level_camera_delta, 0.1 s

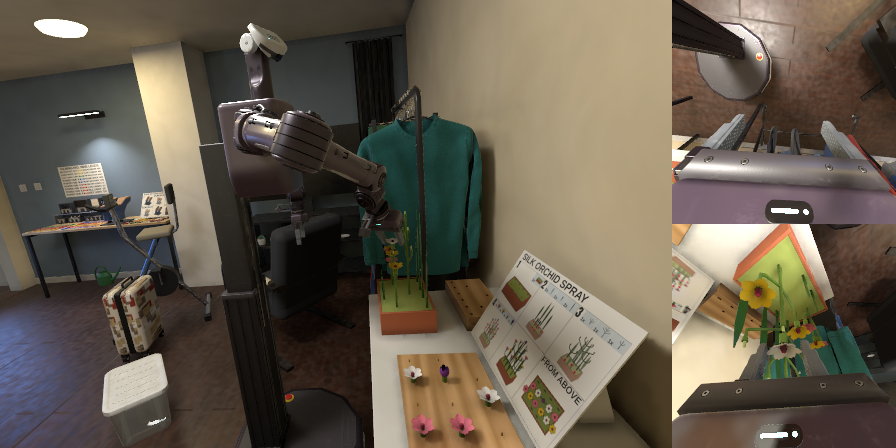R 146 310 979, 33 82 47, -82 0 57, 47. L -203 404 1445, 0 100 0, 4 0 100, 110. Base. Camera 614, -2 24 97, 99 10 0

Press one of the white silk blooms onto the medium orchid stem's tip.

R500502501500500500490 L500500500500500500500 B500500500
